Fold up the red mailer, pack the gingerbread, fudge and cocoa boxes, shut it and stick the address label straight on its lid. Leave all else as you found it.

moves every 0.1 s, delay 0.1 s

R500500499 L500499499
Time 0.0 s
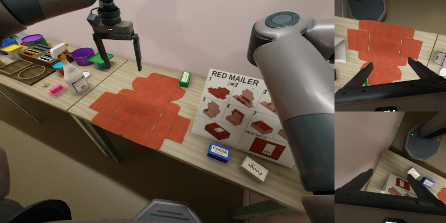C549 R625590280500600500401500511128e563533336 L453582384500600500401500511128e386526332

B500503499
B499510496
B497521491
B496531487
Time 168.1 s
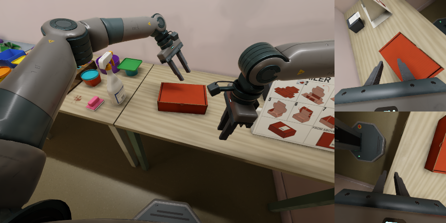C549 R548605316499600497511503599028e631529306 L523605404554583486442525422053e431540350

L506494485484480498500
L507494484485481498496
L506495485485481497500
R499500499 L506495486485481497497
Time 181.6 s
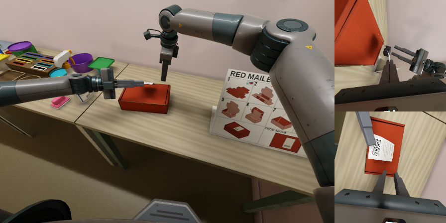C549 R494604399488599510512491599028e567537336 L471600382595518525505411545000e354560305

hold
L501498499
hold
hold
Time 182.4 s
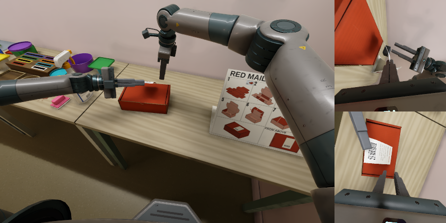C549 R493604401488598512513490599028e565537336 L472599383595518525505411545000e354559306

hold
hold
hold
L501513499500501500500
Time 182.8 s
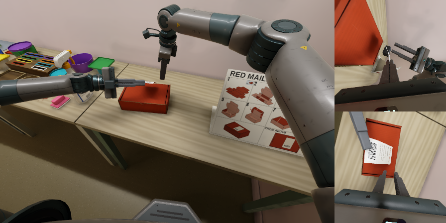C549 R493604401487598512513490599028e566537336 L473599383595518525505411545000e354559306

L501526499
R499501498 L501533499e507518506
R497505496499500500500 L500530498
R492513492496500500500 L501524496
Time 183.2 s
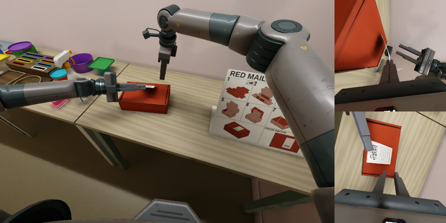C549 R493604401488598512513490599028e566537336 L473607383595518524506411545000e355563307

R488521489494500501500 L500521495
R486524487493500501500 L500518494
R486523488494500501500 L500517494
R489518490 L500513494
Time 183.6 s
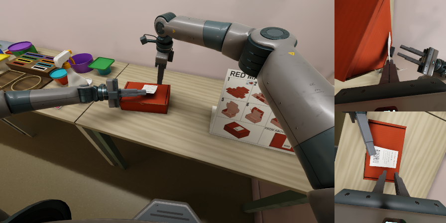C549 R490610398487599506513495599028e562541336 L472614382595518524506411545000e356567307

R493512493497500500500 L501508495
hold
hold
hold
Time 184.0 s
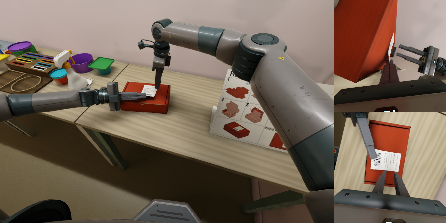C549 R486615396487599502513500599028e559544337 L472618380595518525506411545000e356570306

hold
R480508500
R461516502
R459521502 L500499499
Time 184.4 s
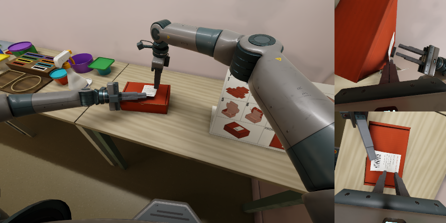C549 R485616396487599502513500599028e557545337 L472618380595518525506411545000e356570306

R472519501502500500500
R491516499
R502512498503500501500
R505508498503500501500
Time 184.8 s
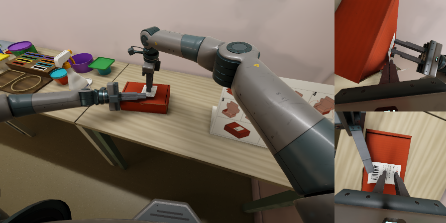C549 R475622397487599503512499599028e546549336 L472618380595519525506411545000e356570306

R504507499504500500500 L502496499500500500511
R503506500507500499500 L501495500
R503505500510500498500 L501494500
R503506499 L501493499
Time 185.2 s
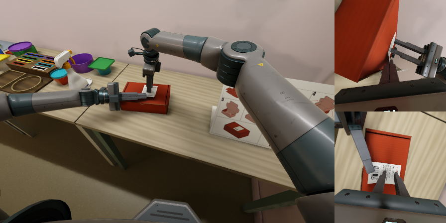C549 R475622397487599507513494599029e548549337 L472618381595520525507412546000e356569307

R503507499503499500500 L500492499
L497493498
R502505499 L490496496
R502502499 L476496493
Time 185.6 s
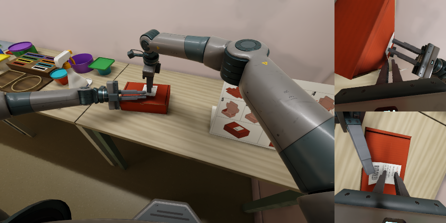C549 R475622397487599511512491599028e551548337 L472616381595519525506411546011e356568307

R502497497 L462492488501500499510
R501487490 L452487481
R500479481 L450485474500501500515
R498484470 L458486468500501500500
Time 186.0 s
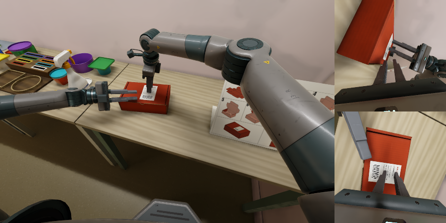C549 R475621395487599511512491599028e552547336 L460614376595518525505411545035e350566298

R497498464 L470490467
R498513475 L487495480
R500518492 L500499495
R501516502 L506501504
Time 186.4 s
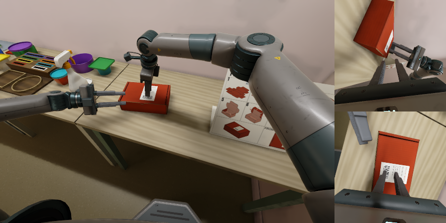C549 R474619387487598512512490599028e557544337 L450611368595518525506411545036e344562288

R501511503
hold
R501506500
hold
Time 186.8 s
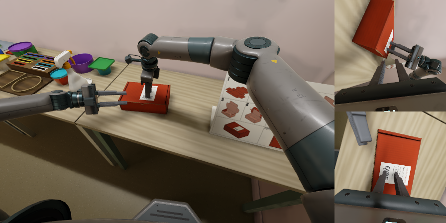C549 R474622388487599511512491599028e556546337 L451611369595518524506411545036e344563289

hold
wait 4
R504482500 L500493495500500500511
R508459501501500500519 L500488490500500500522
R517441503 L499484487
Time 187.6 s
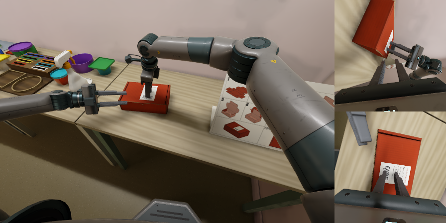C549 R474622388487599510512491599028e556546337 L451611369595518524506411545036e344563289

R524437502501500500525 L499484486500500500511
R529443504 L500485488
R529450505500500500522 L500488490500500500511
R524462504 L500491492
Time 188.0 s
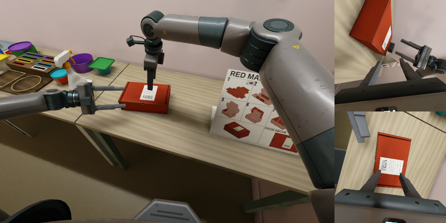C549 R480606389487599512512490599068e562535336 L451607366595518524506411545069e342560285

R516473502 L500493494
R509484500
hold
R502497499
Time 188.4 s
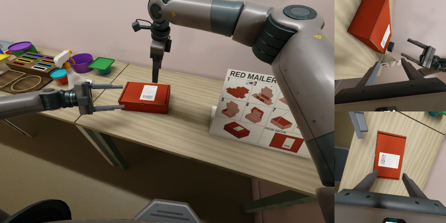C549 R487594390487599512512490599090e567530335 L451604363595518524506411545080e341559282

hold
hold
hold
hold
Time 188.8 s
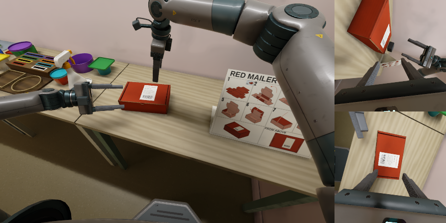C549 R487593390487599511512490599090e567530335 L451604363595518524506411545080e341559282

hold
L501499498
hold
hold
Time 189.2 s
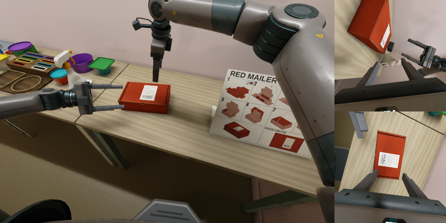C549 R487593390487599511512490599090e567529335 L451604363595518524506411545080e341559282

hold
hold
hold
hold
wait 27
done
